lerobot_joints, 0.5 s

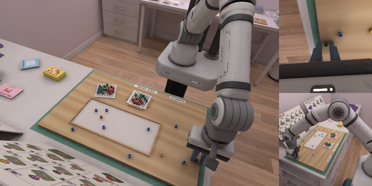R joints -19 41 86 0 52 15, 634 201 34, 0 0 -100, 7 -100 0, 18. Torso joints 410. Camera 944 99 528, -68 -26 -69, -43 90 8
{"j1.pos": -19.2, "j2.pos": 41.5, "j3.pos": 86.4, "j4.pos": 0.1, "j5.pos": 52.3, "j6.pos": 15.4, "grip.pos": 16, "t1.pos": 409.7}

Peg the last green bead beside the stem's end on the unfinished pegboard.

{"j1.pos": -19.2, "j2.pos": 41.4, "j3.pos": 86.6, "j4.pos": 0.1, "j5.pos": 52.2, "j6.pos": 15.3, "grip.pos": 7, "t1.pos": 409.7}
